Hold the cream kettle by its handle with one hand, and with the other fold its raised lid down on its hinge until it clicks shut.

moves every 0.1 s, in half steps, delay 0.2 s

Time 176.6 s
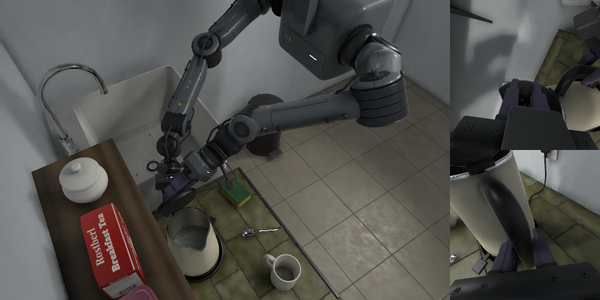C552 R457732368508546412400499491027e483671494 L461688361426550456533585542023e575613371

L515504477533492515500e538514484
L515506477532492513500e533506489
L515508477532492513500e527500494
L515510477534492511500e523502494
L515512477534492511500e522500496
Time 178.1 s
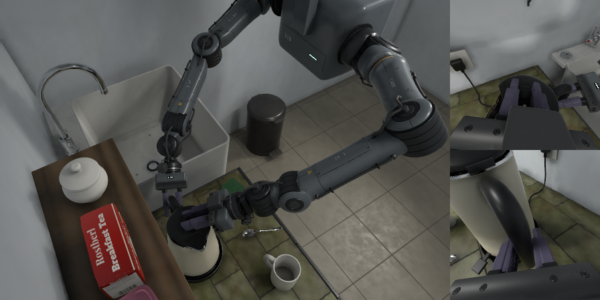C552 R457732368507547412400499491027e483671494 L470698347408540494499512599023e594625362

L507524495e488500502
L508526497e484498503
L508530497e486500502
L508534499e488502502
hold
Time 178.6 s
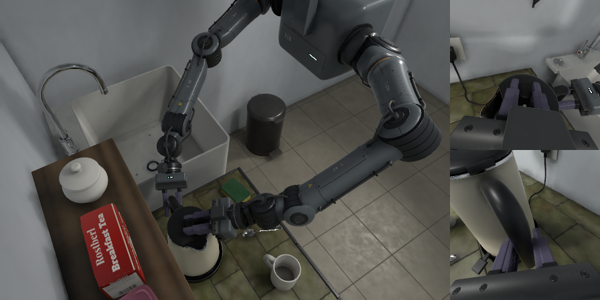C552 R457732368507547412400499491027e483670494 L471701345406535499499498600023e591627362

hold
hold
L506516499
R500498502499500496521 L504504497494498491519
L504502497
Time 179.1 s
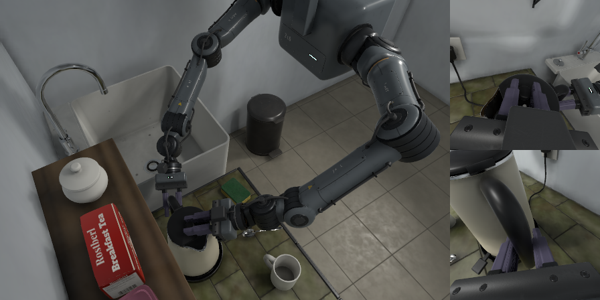C552 R457732368508547412400499491027e482671494 L471701345406534499499498600023e591628362

L504500497495500495500
hold
R502500500
hold
R499500504 L500496500
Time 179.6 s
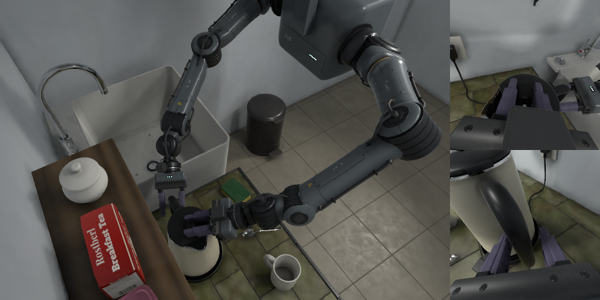C552 R457731368508547412400500491048e482670494 L472701345407537499498499600036e591626362

R497492517 L508480501
R495482533 L520462501
R496474549 L535448501
R496470561 L547438501
R496466565 L555438501
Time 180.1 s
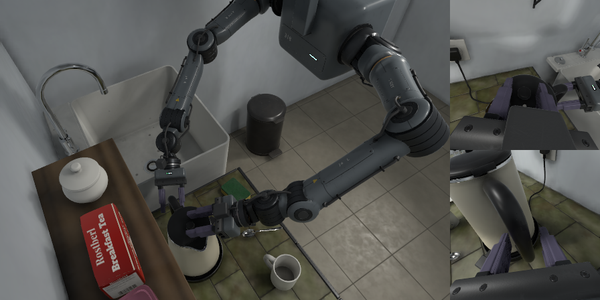C552 R456729372508546412400500491048e477669500 L474697345407537498498500600042e595623362

R496468563 L557442501e577474512
R496472551 L549452502e567484512
R496480539 L538464500e554494510
R499488520 L522482498
hold
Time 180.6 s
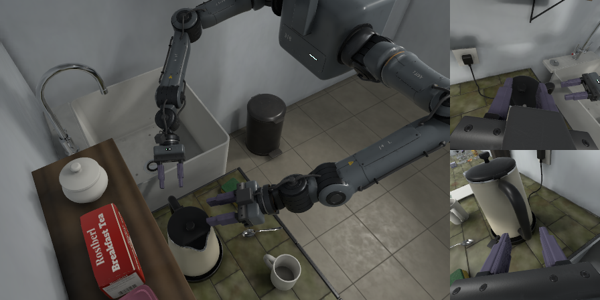C552 R455720390508546412400500491048e463661522 L489680345407537498498500600042e619616365

hold
hold
hold
hold
R498502500
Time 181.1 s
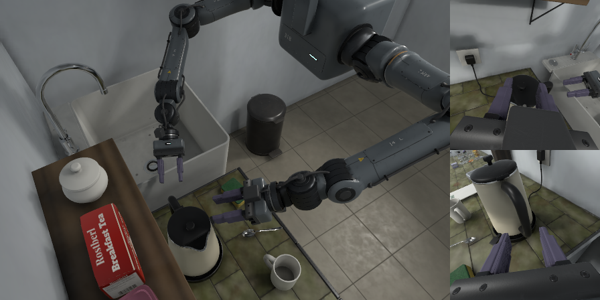C552 R455719391508546412400500491048e462660523 L491678345407538498498500600042e620616365

R498502498
hold
hold
hold
hold
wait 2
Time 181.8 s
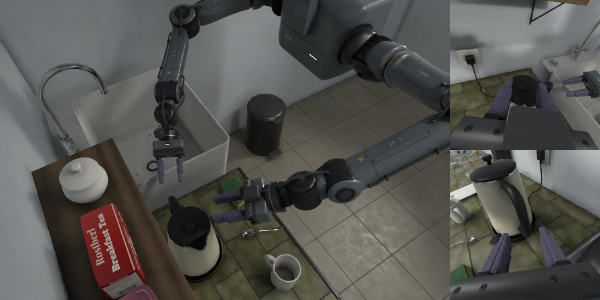C552 R455719391508546412400500491048e462661523 L491678345407538498498500600042e620616365

hold
hold
hold
hold
hold
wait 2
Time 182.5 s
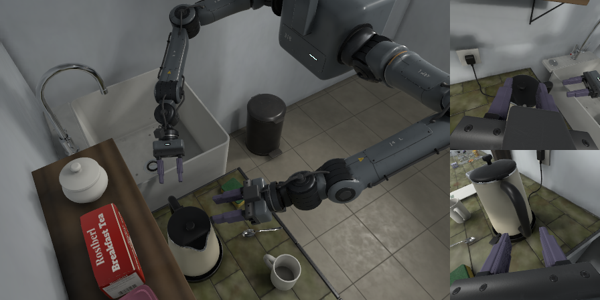C552 R455719391508546412400500491048e462661523 L491678345407538498498500600042e620616365

hold
hold
hold
hold
hold
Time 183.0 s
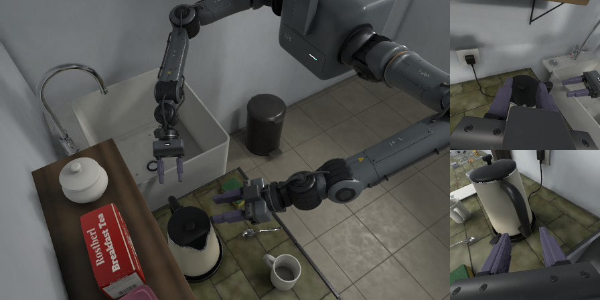C552 R455719391508546412400500491048e462661523 L491678345407538498498500600042e620616365

done
